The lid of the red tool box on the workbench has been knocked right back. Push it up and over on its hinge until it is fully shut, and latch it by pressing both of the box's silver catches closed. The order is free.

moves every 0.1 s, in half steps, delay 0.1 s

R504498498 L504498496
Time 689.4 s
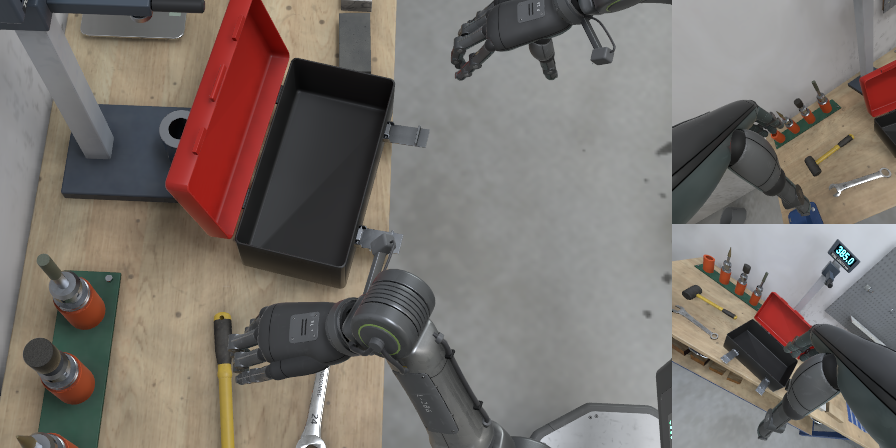C568 R563832447500600500400500505114t518487647i525624648m505625649r485625645l467623622e655826469 L486813334500600500600500494114t518513647i525376648m505376649r485375645l467377622e556817288

Rt500503501i500496501m500496500r500496500l500497501
R502500498t500505501i500495501m500495500r500495500l500497502
Ri500495500m500495500r500495500e479524512 L506500495
R500502498500500502500t500505500i500496500m500495500r500495500e468536517
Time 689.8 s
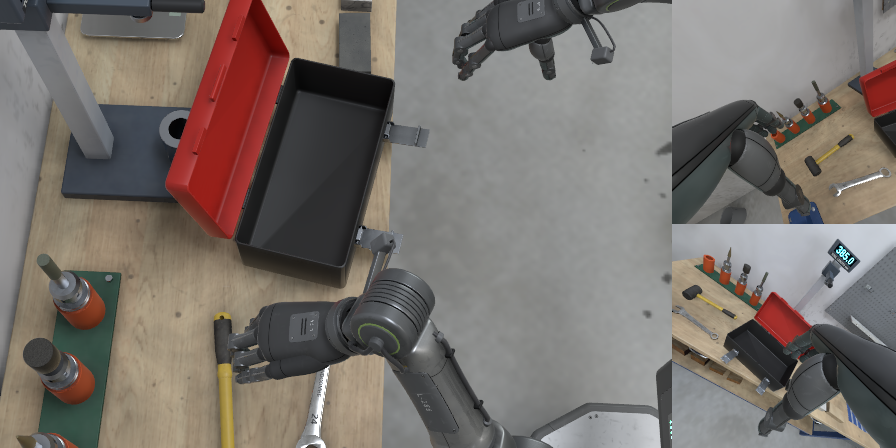C568 R563832447500600500400500505109t518492648i525618649m505620649r485620645l466620624e655826469 L486812334500600500600500494114t518513647i525376648m505376649r485375645l467377622e556817288

R488506499500500504500t500505501i500499500m500499500l500498501e448552525
R470512501501502506500t500514502i500494501m500496500l500497502
R450516499501504508500t500499500i500501500m500499500l500499500
R427520495501504510500t500505500i500497500m500498500l500498501
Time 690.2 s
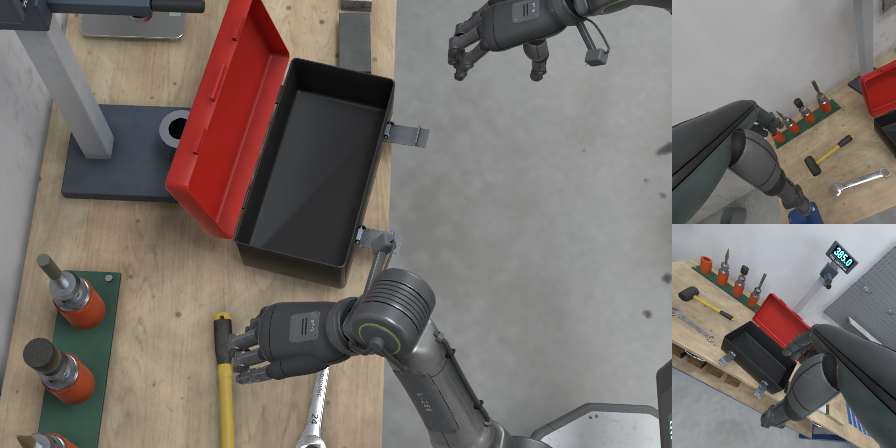C568 R559834447497600500400497506096t518501650i525614650m505616649r485617645l467617626e644836473 L486812335500600500600500494114t518513647i525376648m505376649r485375645l467377622e556817288

R409524491501506512500t500494498i500501499
R392526486501506514500t500501500i500499500m500498500
R384526483504506516500t500495499i500502500m500501500
R380524482504506516500m500501500
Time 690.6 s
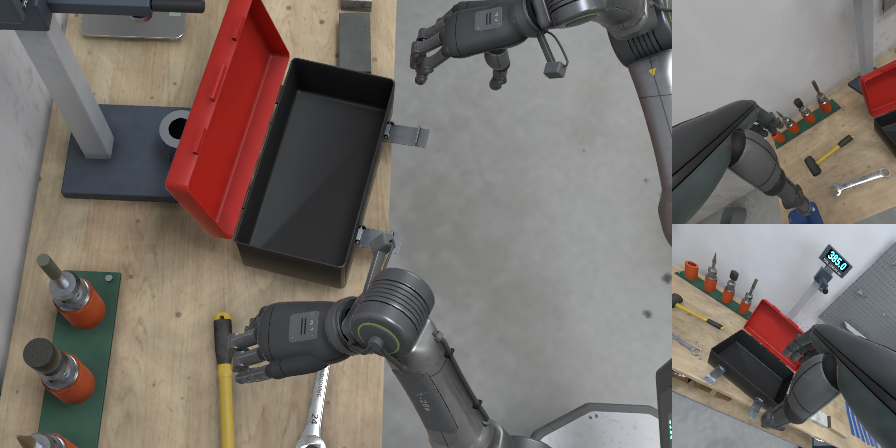C568 R541838446489599500401489510099t518498649i525615650m505615649r485617645l467616626e619851473 L486813335500600500600500494114t518513647i525376648m505376649r485375645l467377622e556817288

R378524482504506516500
R378526484503508514500t500499500
R378530486503508514500
R378530488503508514500
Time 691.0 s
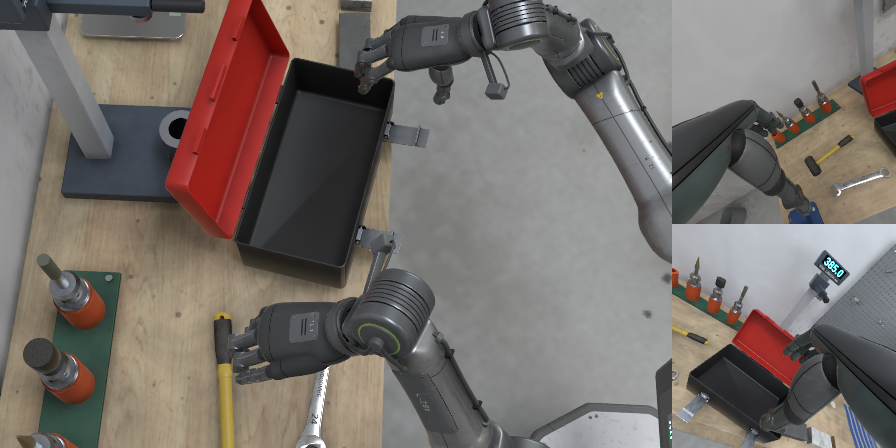C568 R519843443481598502403481514102t518495648i525616650m505616649r485617645l467616626e596863465 L486813334500600500600500494114t518513647i525376648m505376649r485375645l467377622e556817288

R376530488503506514500
R376526490503506514500
R376526488503506512500
R376526490505508512500
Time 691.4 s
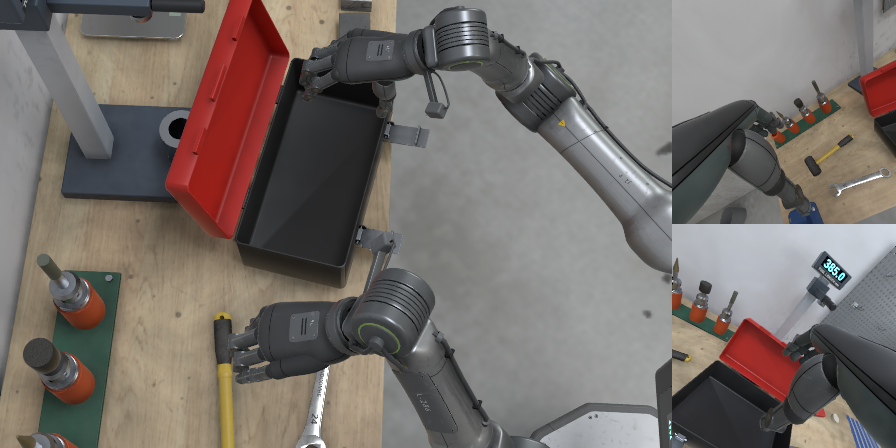C568 R497848442475597503405474517102t518496648i525616650m505616649r485617645l467616626e580871455 L486813335500600500600500494114t518513647i525376648m505376649r485375645l467377622e556817288

R376526488505508510500
R376526490505508510500
R374524488503508510500
R374522490503508510500
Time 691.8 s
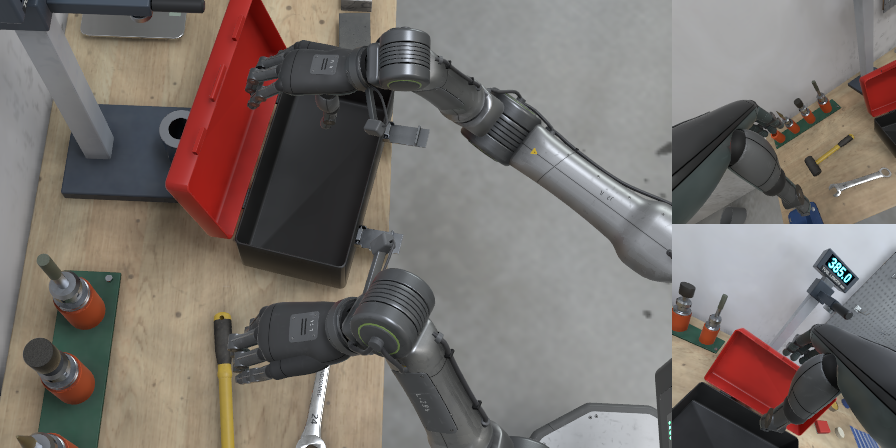C568 R475852440471595506407470521102t518496648i525616650m505616649r485617645l467616626e566875441 L486813334500600500600500494114t518513647i525376648m505376649r485375645l467377622e556817288

R374518490503508508500
R376516490505508506500
R380514490505508506500
R399510490
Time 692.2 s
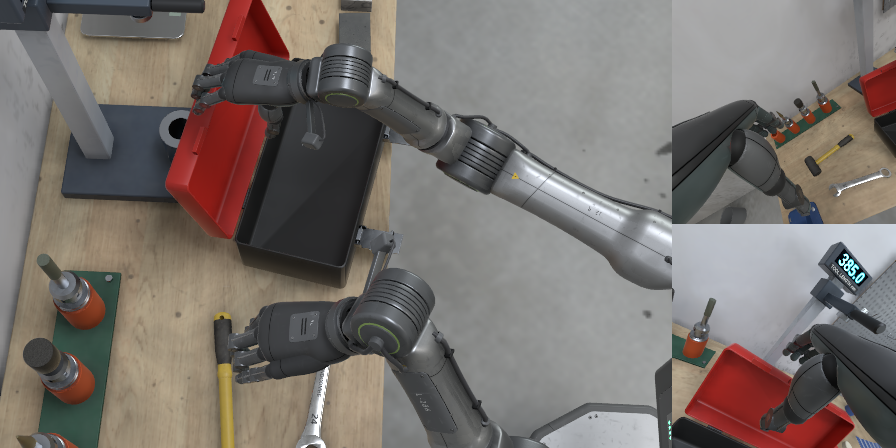C568 R450856439469595508409468525102t518496648i525616650m505616649r485617645l467616626e555871426 L486813335500600500600500494114t518513647i525376648m505376649r485375645l467377622e556817288

R423506494503504506500
R457500496
R484498500502502504500
hold
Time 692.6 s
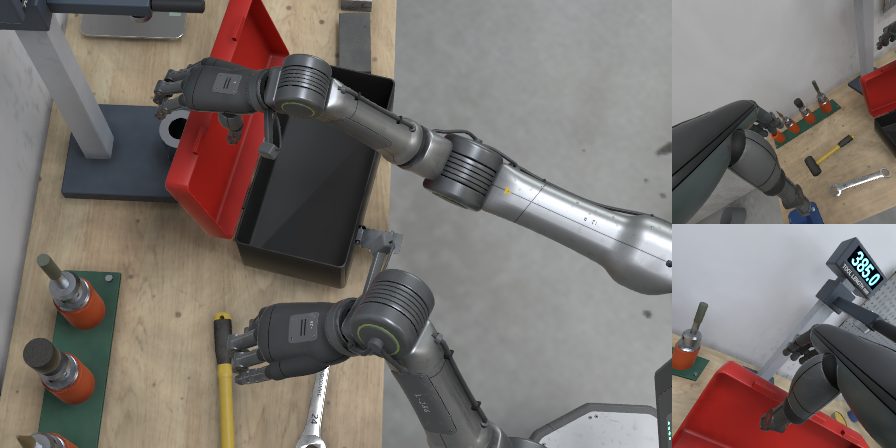C568 R442857438468594509409467526102t518496648i525616650m505616649r485617645l467616626e551866419 L486813334500600500600500494114t518513647i525376648m505376649r485375645l467377622e556817288

hold
hold
hold
hold
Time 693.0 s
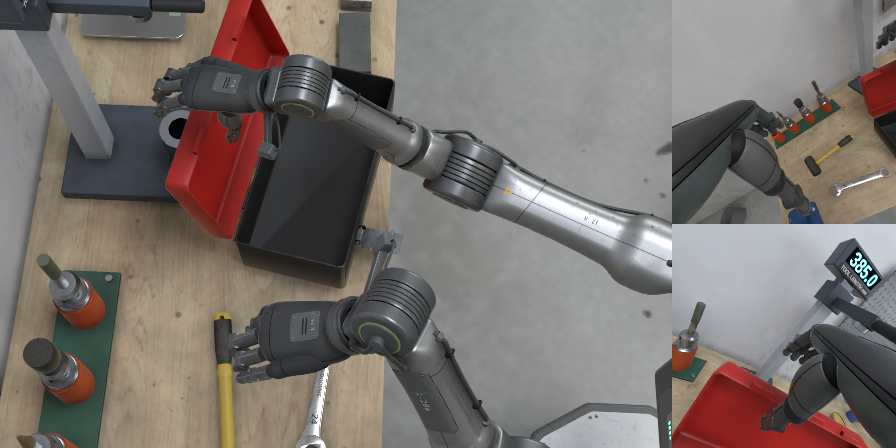C568 R442857439467594509410466526102t518496648i525616650m505616649r485617645l467616626e551866419 L486813335500600500600500494114t518513647i525376648m505376649r485375645l467377622e556817288

R506496495
R507494493
hold
hold
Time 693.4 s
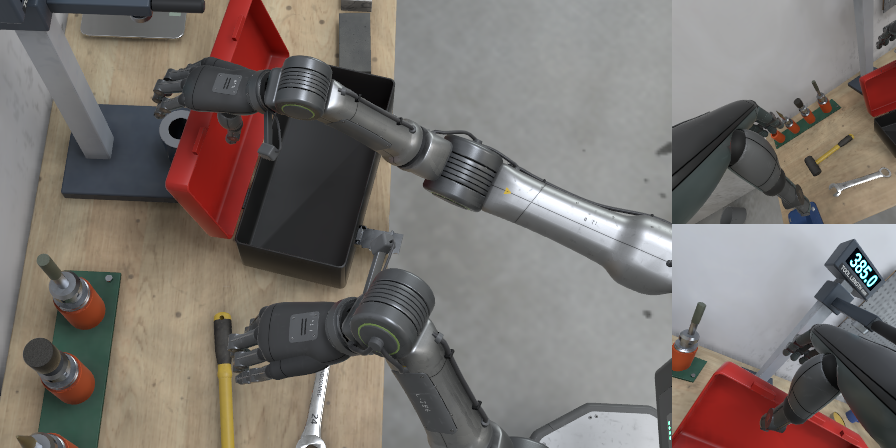C568 R442856438467594509410466526102t518496648i525616650m505616649r485617645l467616626e551867419 L486813335500600500600500494114t518513647i525376648m505376649r485375645l467377622e556817288

hold
R502520498500500498500
R500542498500500496500
R498570500497500492500
R498582500497500492500t500501500m500498500r500498500l500498501
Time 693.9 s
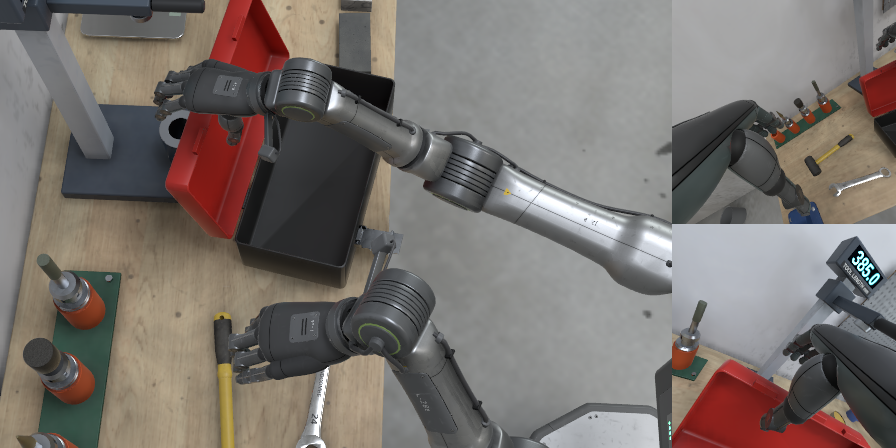C568 R442861438469594509409467526102t518496648i525616650m505616649r485617645l467616626e551870420 L486813334500600500600500494114t518513647i525376648m505376649r485375645l467377622e556817288

R502586498497500490500t500505500i500496500m500495500r500495500l500495502
R508574495497500492500t500508500i500492500m500492500r500492500l501493503
R527544491t500510500i500490500m500490500r500490500l501492503
R549516487t500510500i500490500m500489500r500490500l500491502
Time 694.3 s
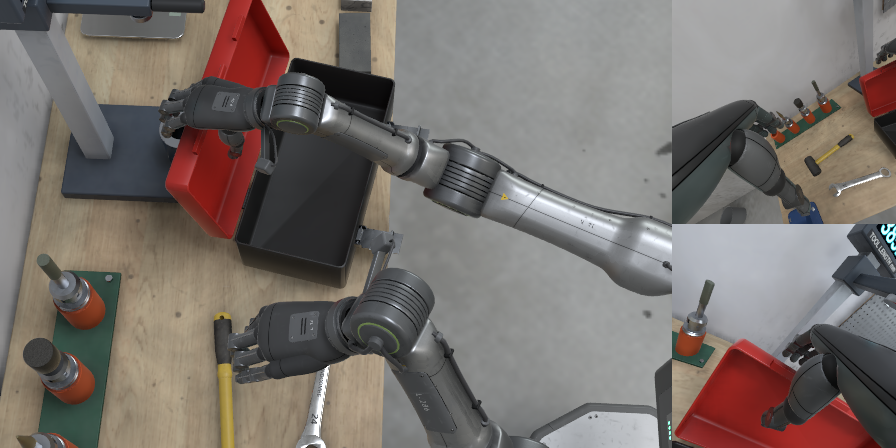C568 R442875438474596507408473527089t518502648i525609650m505609649r485610645l467609629e552878421 L486813335500600500600500494114t518513647i525376648m505376649r485375645l467377622e556817288

R569492483500500502500t500510500i500490500m500495500r500495500l500494501
R581488484500500502500t500503500i500502500m500499500r500501500l500501500
R591494489501500506500t500503500m500501500r500502500l500501500
R600500496503500512500i500497500m500498500r500499500l500498501
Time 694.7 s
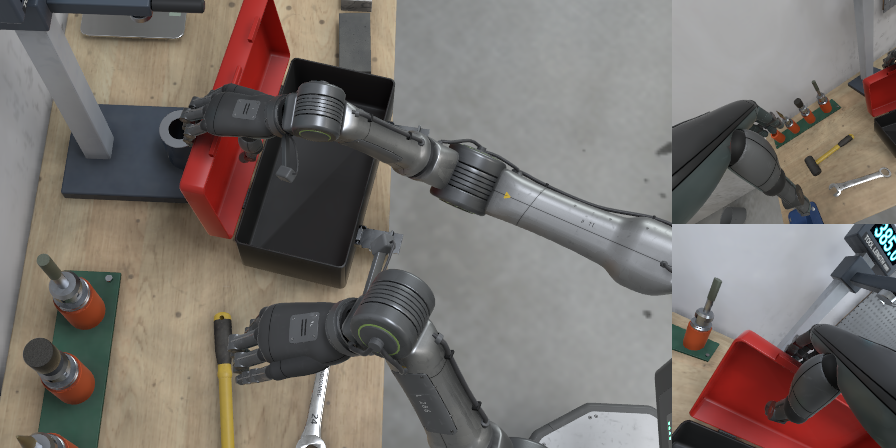C568 R453874436471595509408470526075t518511648i525606649m505603649r485606645l467609629e558888428 L486812334500600500600500494114t518513647i525376648m505376649r485375645l467377622e556817288

R607504504504498520500t500513499i500489500m500495500l499498501
R611514509504498524500t501525497i500483499m500492499r500496500l498498501
R612522513507496529500t502531494i500481498m500489498r500496500
R612528515507496533500t500489501i500502500m500499500r500494500l499496500
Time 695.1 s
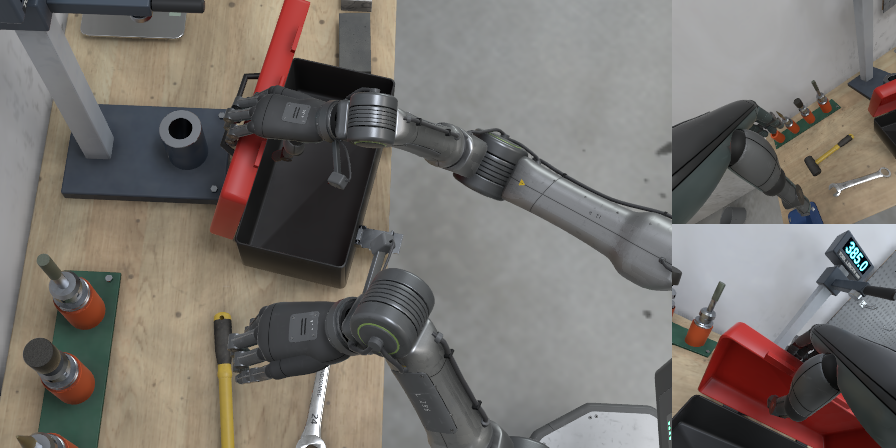C568 R470875437459591512413457524046t519531646i525592649m505596648r485603645l467607630e575901444 L486813335500600500600500494114t518513647i525376648m505376649r485375645l467377622e556817288

R606534518509496535500m500503501r500496500
R598540520508496535500t499477502
R587542524510496537500t499492500l500498500
R577540527510496541500
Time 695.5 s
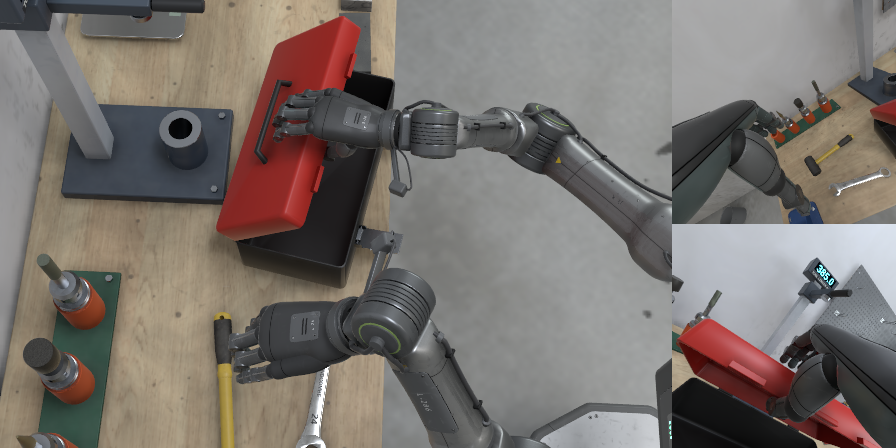C568 R487881441440579516424438520066t519513648i525597649m505597649r485598645l467603630e602909460 L486812334500600500600500494114t518513647i525376648m505376649r485375645l467377622e556817288

R573540525510496543500t499500500
R573544523510496541500t499501500
R576556515510496537500t499502500
R577568506509496533500t499503500
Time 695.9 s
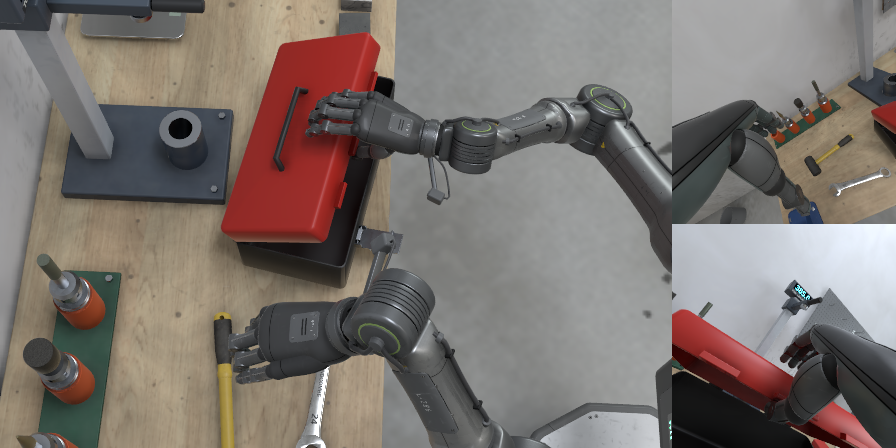C568 R498888446423560519441420515069t518511648i525598649m505597649r485598645l467601630e628913468 L486813335500600500600500494114t518513647i525376648m505376649r485375645l467377622e556817288

R574574497507498525500t499504500
R565574492504498518500
R555564489t499505500
R545556490t499505500
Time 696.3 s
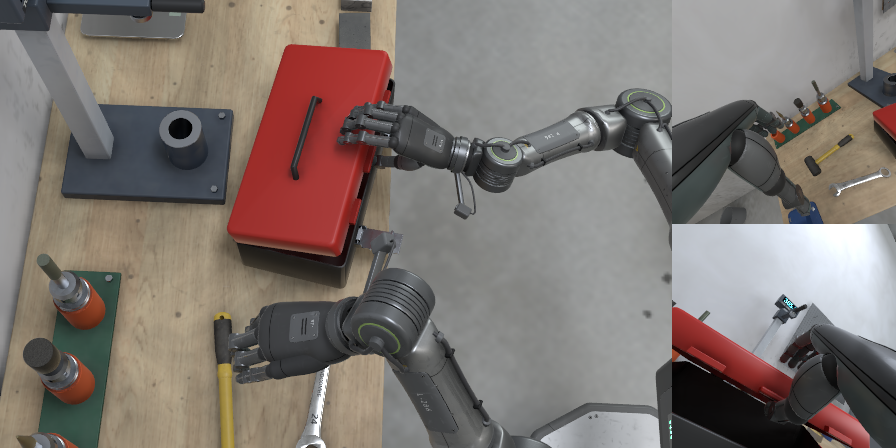C568 R510900446414548520454412511068t518511648i525598649m505597649r485598645l467601630e645922467 L486813335500600500600500494114t518513647i525376648m505376649r485375645l467377622e556817288

R533548491t499505500
R525542491t499505500
R516532494t500505500
hold
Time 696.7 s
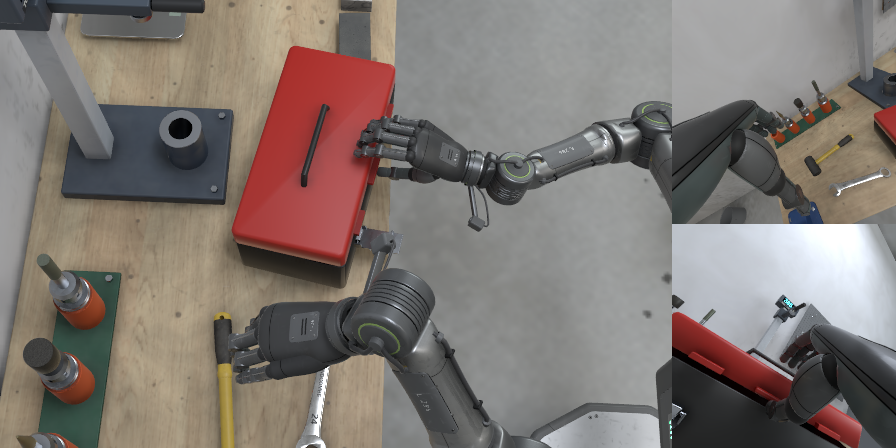C568 R516909445414547520454412511065t517515648i525598649m505597649r485598645l467601630e652927464 L486813335500600500600500494114t518513647i525376648m505376649r485375645l467377622e556817288

Rt501500500
Rt501497500
hold
hold
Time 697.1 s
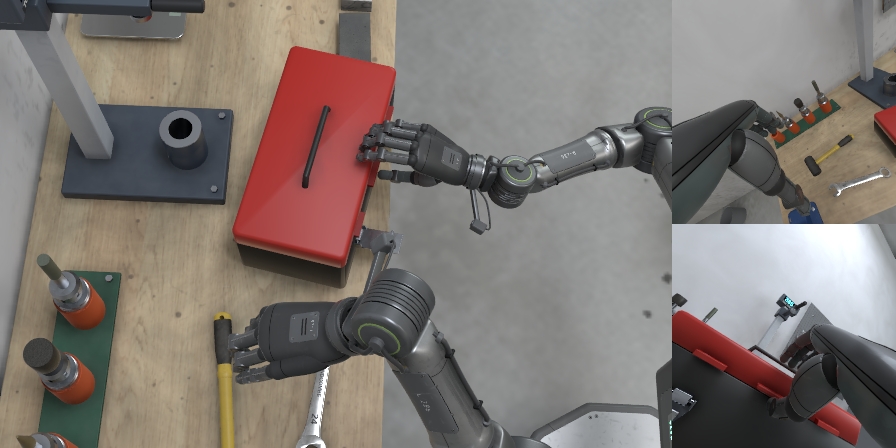C568 R516911445414547520454412511065t518515648i525598649m505597649r485598645l467601630e652928464 L486813335500600500600500494114t518513647i525376648m505376649r485375645l467377622e556817288

R515500490502500502500
R532508479503502506500
R548524461503502508500
R555542444503504512500
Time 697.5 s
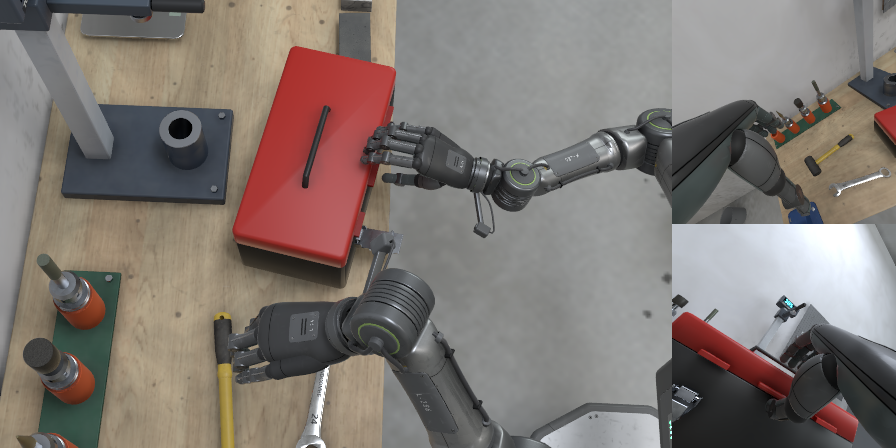C568 R520912442413545521456411510065t518514648i525598649m505597649r485598645l467601630e655931462 L486813335500600500600500494114t518513647i525376648m505376649r485375645l467377622e556817288

R545556431503504512500
R529564425503504512500
R510562421501502510500
R497550410501502506500
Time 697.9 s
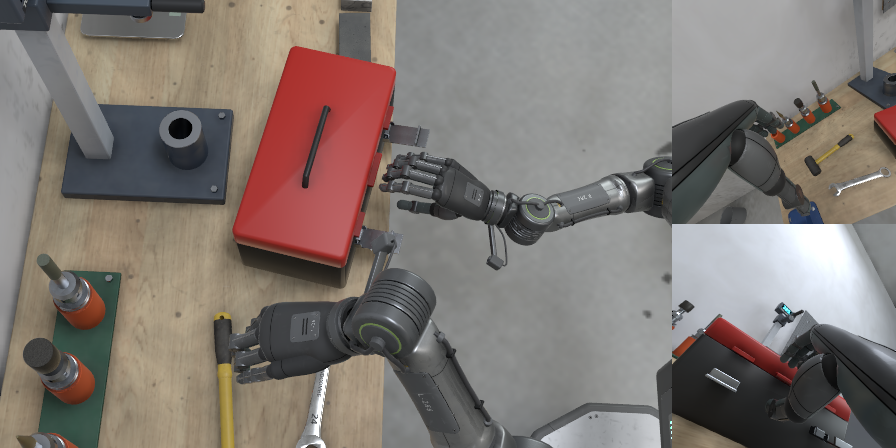C568 R526923430411538524463408510065t518514648i525598649m505597649r485598645l467601630e661953441 L486813334500600500600500494114t518513647i525376648m505376649r485375645l467377622e556817288

R487530407
R480504416500500502500
R478482438
R479464466
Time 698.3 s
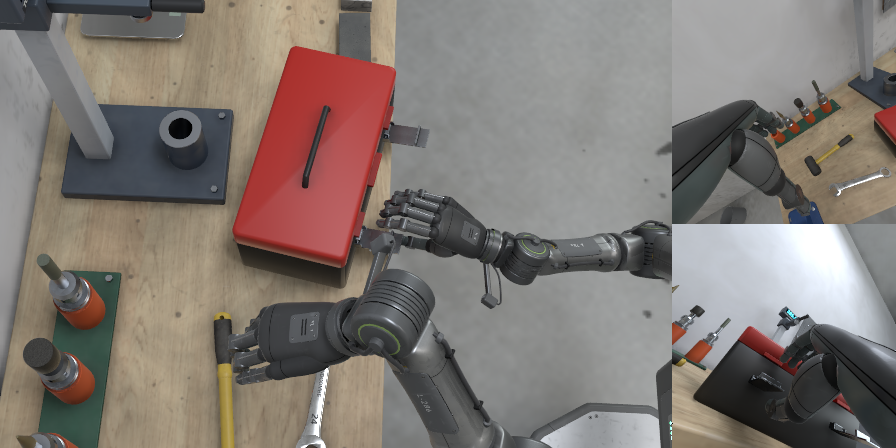C568 R523926416410537525465407510065t518514648i525598649m505597649r485598645l467601630e655969418 L486813334500600500600500494114t518513647i525376648m505376649r485375645l467377622e556817288

R481448488
R480432500
R474422505
R463424508
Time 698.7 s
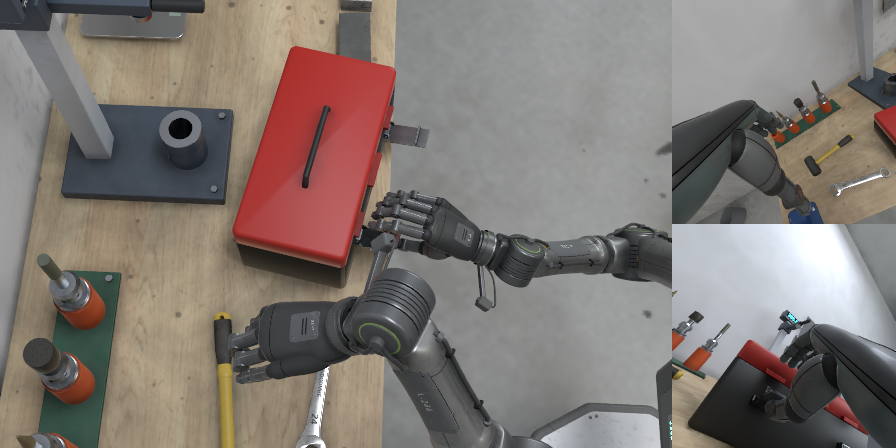C568 R519916415410537524464407510067t518513648i525598649m505597649r485598645l467601630e645966423 L486813335500600500600500494114t518513647i525376648m505376649r485375645l467377622e556817288

R455438508
R457456508
R467472507
R482484504t500502500
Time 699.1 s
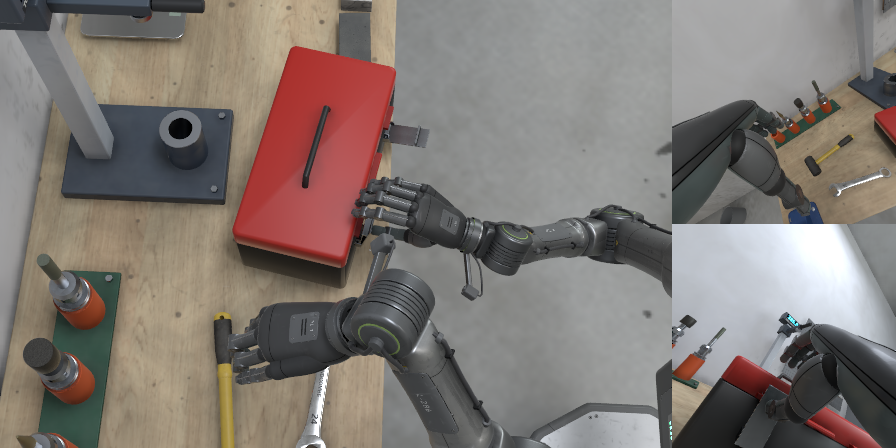C568 R511908417410537524464407510066t518513648i525598649m505597649r485598645l467601630e634961429 L486813334500600500600500494114t518513647i525376648m505376649r485375645l467377622e556817288

R502492502500502500500t500501500
R528504503500506500500
R551514511500512500500
R569526529500522500500
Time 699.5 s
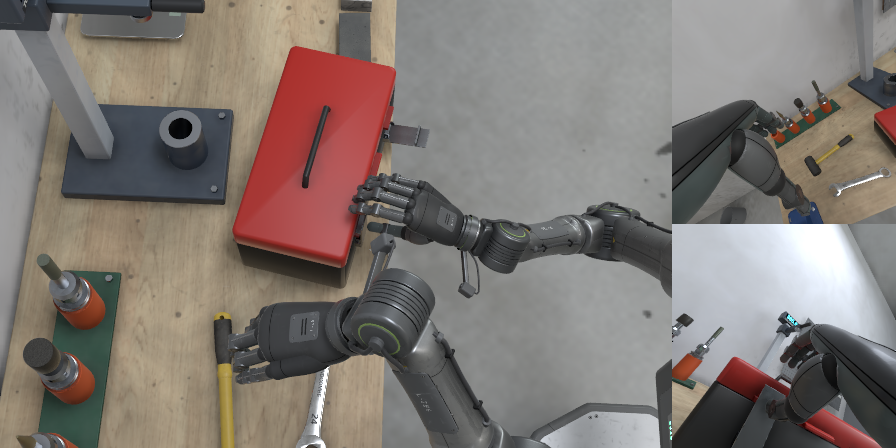C568 R514908418411537527464407511066t518514648i525598649m505597649r485598645l467601630e636961429 L486813335500600500600500494114t518513647i525376648m505376649r485375645l467377622e556817288

R571536551500530500500
R562546574502536500500
R549552592502540500500
R540556601502542500500
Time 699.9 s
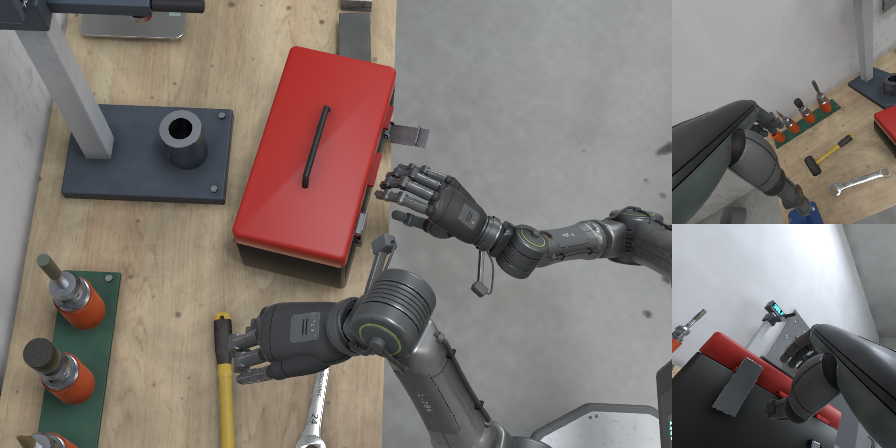C568 R525915430418537543467407517066t518514648i525598649m505597649r485598645l467601630e648963428 L486813334500600500600500494114t518513647i525376648m505376649r485375645l467377622e556817288

R538554603500544500500
R538550603502544500500
R540542605502542500500
R539530607502540500500
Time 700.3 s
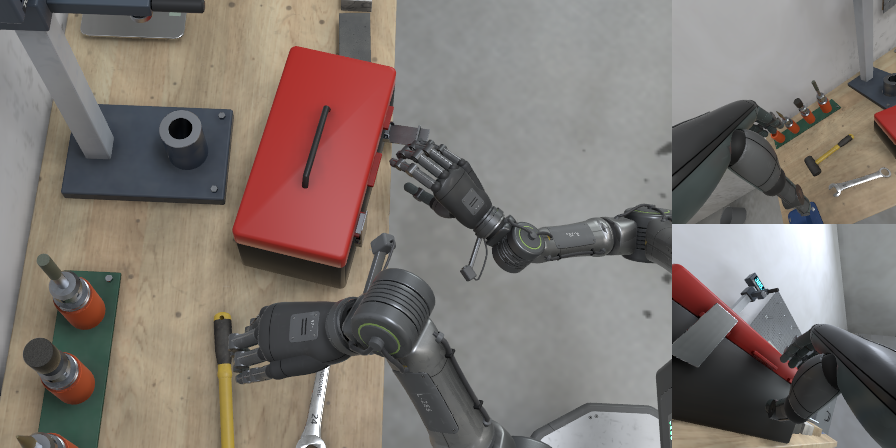C568 R532924449431537562472407525066t518514648i525598649m505597649r485598645l467601630e654962430 L486813335500600500600500494114t518513647i525376648m505376649r485375645l467377622e556817288

R534516605500534500500
R525500594500528500500
R515484573502522500500
R501466546
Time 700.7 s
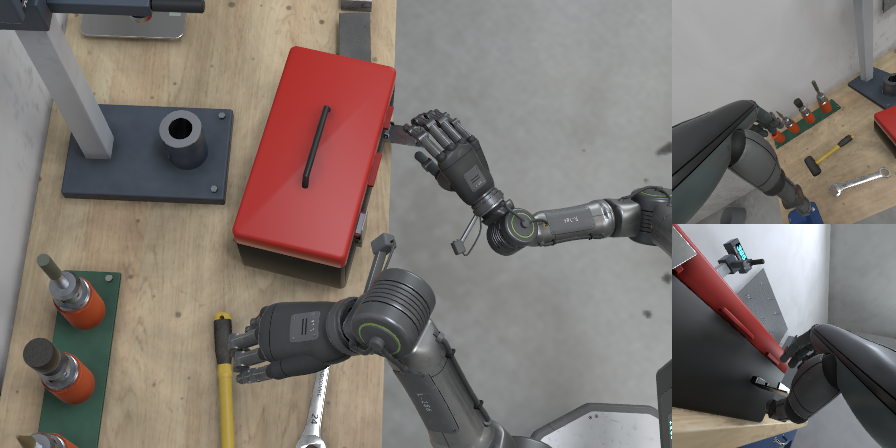C568 R537926468443537573477407529066t518514648i525598649m505597649r485598645l467601630e656956439 L486813335500600500600500494114t518513647i525376648m505376649r485375645l467377622e556817288

R488448525
R481428512500504500500
R475420507
R463422508
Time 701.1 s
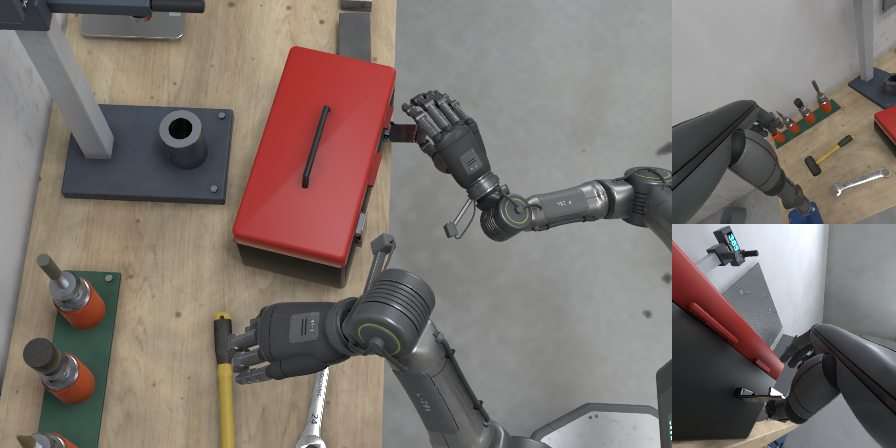C568 R534916470444537574478407530066t518513648i525598649m505597649r485598645l467601630e649949447 L486813334500600500600500494114t518513647i525376648m505376649r485375645l467377622e556817288

R455436510
R455452510
R465468508
R480484504
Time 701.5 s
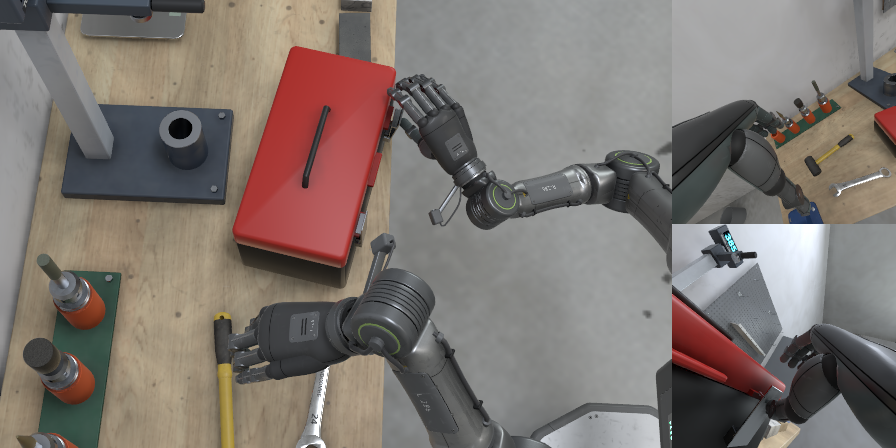C568 R526907473445537574478407530066t518513648i525598649m505597649r485598645l467601630e639944450 L486813335500600500600500494114t518513647i525376648m505376649r485375645l467377622e556817288

R494492501
hold
R502496498
hold
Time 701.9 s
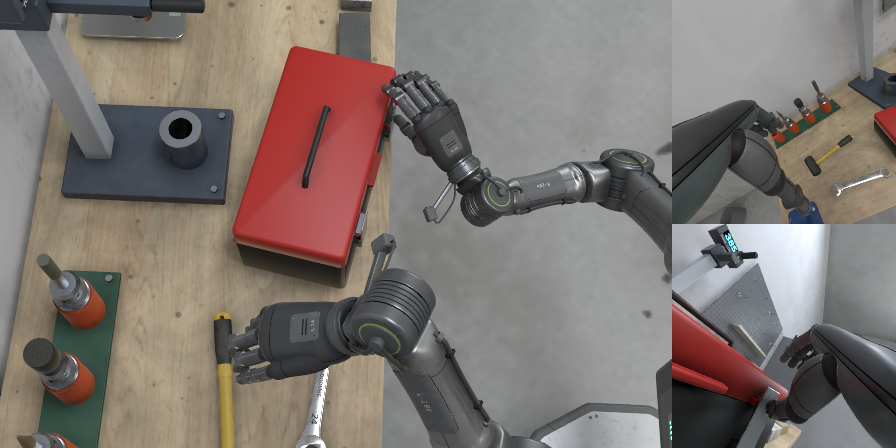C568 R525907473445537574478407530066t517514648i525598649m505597649r485598645l467601630e638944450 L486813335500600500600500494114t518513647i525376648m505376649r485375645l467377622e556817288

hold
hold
R500498498t501500500
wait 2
R520494494t502497500i500503500m500503500r500503500l500503500
R543490492t502493500i500506500m500507500r500506500l500506500
R578482494t501490500i500509500m500510500r500509500l501505499
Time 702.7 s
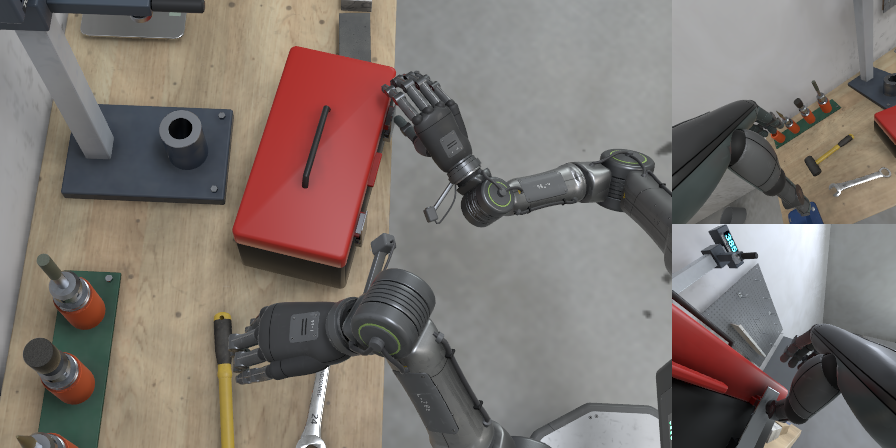C568 R527907472444537574478407530072t518511648i525601649m505601649r485601645l467605630e640943451 L486813335500600500600500494114t518513647i525376648m505376649r485375645l467377622e556817288

R602472500t500490500i500510500m500510500r500510500l501505498
R609466509t499490500i500510500m500510500r500511500l500509497
R606464518t499490500i500510500m500510500r500511500l499511496 L506498495
R589466521t500490500i500510500m500511500r500510500l499510496
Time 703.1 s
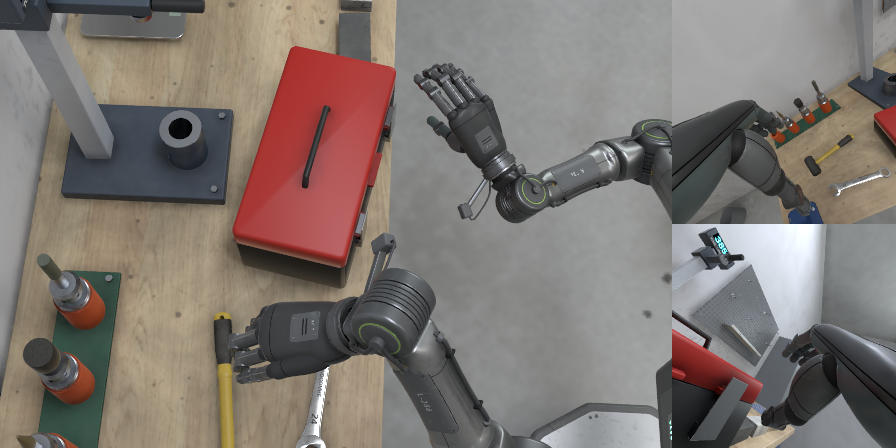C568 R545902474444537574478407530100t518497648i525615649m505614649r485616645l467615626e656927464 L487812335500600500600500494114t518513647i525376648m505376649r485375645l467377622e556817288

R570470521t500490499i500510499m500510500r500509500l500508496
R546480514r500506500
Rm500503500
R508494501
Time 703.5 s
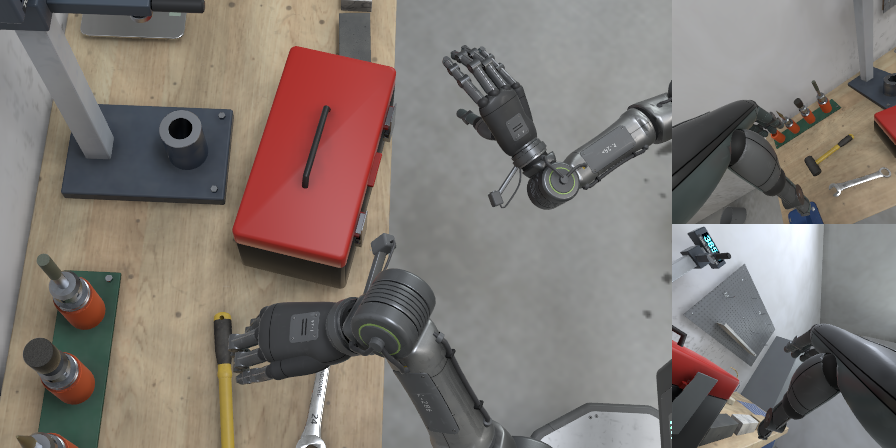C568 R554899477444537574478407530114t518487647i525624648m505624649r485625645l467623622e665907472 L486813334500600500600500494114t518513647i525376648m505376649r485375645l467377622e556817288

hold
hold
hold
hold
R504496498
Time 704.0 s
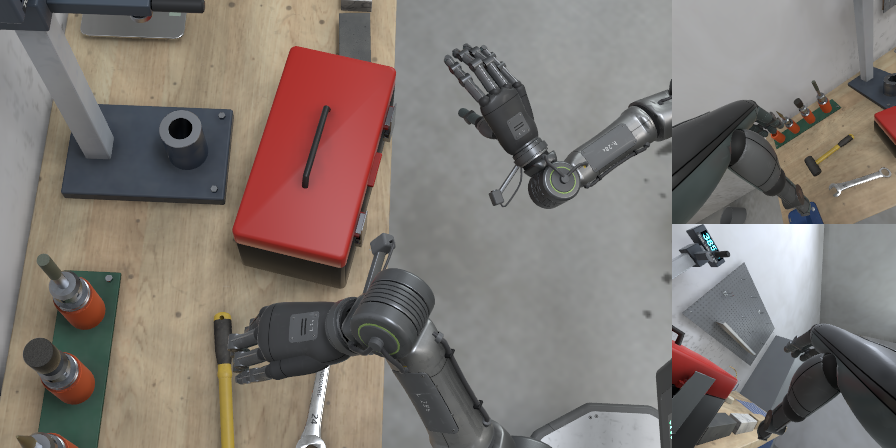C568 R554898477445537574478407530114t518487647i525624648m505624649r485625645l467623622e665907472 L486813335500600500600500494114t518513647i525376648m505376649r485375645l467377622e556817288

hold
R504496498
hold
hold
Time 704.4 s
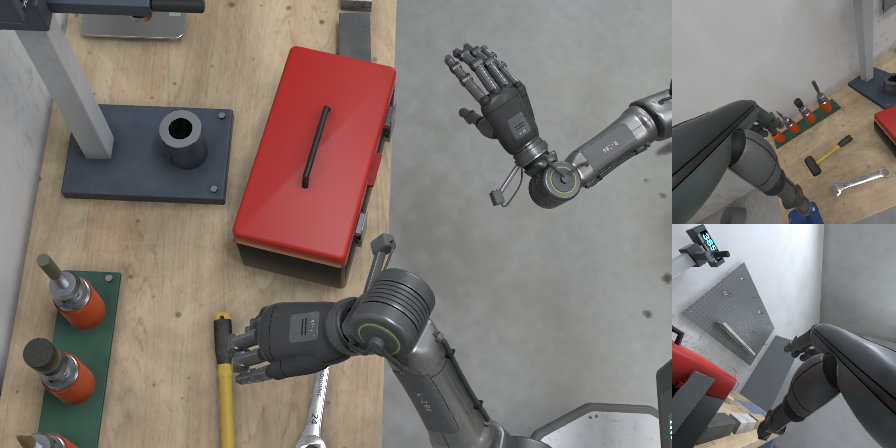C568 R554898477445537574478407530114t518487647i525624648m505624649r485625645l467623622e665907473 L486813334500600500600500494114t518513647i525376648m505376649r485375645l467377622e556817288

hold
hold
hold
hold
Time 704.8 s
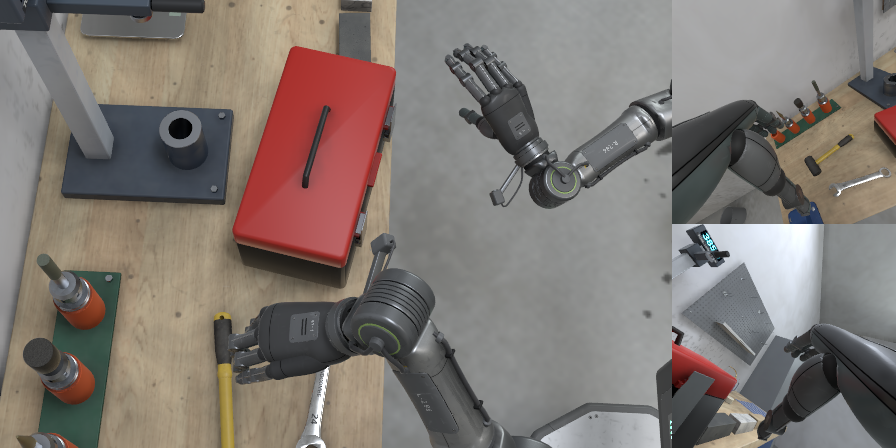C568 R554898477445537574478407530114t518487647i525624648m505624649r485625645l467623622e665907473 L486813334500600500600500494114t518513647i525376648m505376649r485375645l467377622e556817288

hold
hold
hold
hold
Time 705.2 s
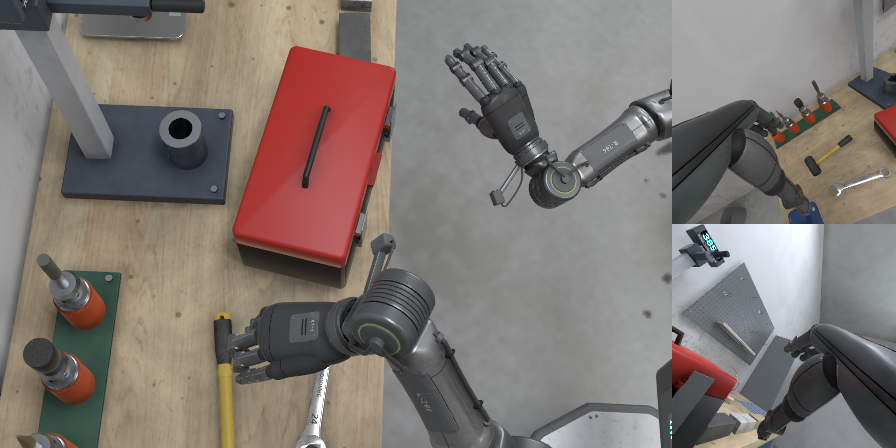C568 R554898477445537574478407530114t518487647i525624648m505624649r485625645l467623622e665907473 L486813334500600500600500494114t518513647i525376648m505376649r485375645l467377622e556817288

done
